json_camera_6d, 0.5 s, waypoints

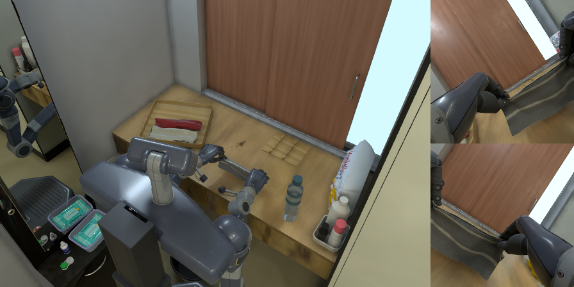R 187 145 1693, 31 1 95, 37 -92 -11, 0, tips 16 42 126, 19 54 127, 4 48 126, -12 46 120, -27 49 109. L 35 62 1774, 58 18 79, -48 86 17, 0, tips 14 -39 126, 24 -50 125, 3 -51 126, -13 -47 122, -28 -49 109. Base. Camera 2235, -1 -70 -72
{"right": {"position": [0.187, 0.145, 1.693], "rotation": [-0.876, -0.384, 0.292, 0.368, -0.923, -0.108], "gripper": 0.000, "thumb": [0.016, 0.042, 0.126], "index": [0.019, 0.054, 0.127], "middle": [0.004, 0.048, 0.126], "ring": [-0.012, 0.046, 0.120], "little": [-0.027, 0.049, 0.109]}, "left": {"position": [0.035, 0.062, 1.774], "rotation": [0.653, 0.480, -0.586, -0.484, 0.859, 0.165], "gripper": 0.000, "thumb": [0.014, -0.039, 0.126], "index": [0.024, -0.050, 0.125], "middle": [0.003, -0.051, 0.126], "ring": [-0.013, -0.047, 0.122], "little": [-0.028, -0.049, 0.109]}, "base": [0.000, 0.000, 0.000]}

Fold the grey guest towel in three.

{"right": {"position": [0.233, 0.079, 1.731], "rotation": [-0.865, -0.395, 0.309, 0.393, -0.917, -0.070], "gripper": 0.000, "thumb": [0.018, 0.072, 0.112], "index": [0.019, 0.035, 0.119], "middle": [0.005, 0.040, 0.122], "ring": [-0.012, 0.046, 0.120], "little": [-0.027, 0.049, 0.109]}, "left": {"position": [0.084, -0.009, 1.816], "rotation": [0.644, 0.489, -0.588, -0.519, 0.844, 0.133], "gripper": 0.000, "thumb": [0.018, -0.070, 0.112], "index": [0.019, -0.034, 0.119], "middle": [0.005, -0.042, 0.121], "ring": [-0.013, -0.047, 0.122], "little": [-0.028, -0.050, 0.109]}, "base": [0.000, 0.000, 0.000]}
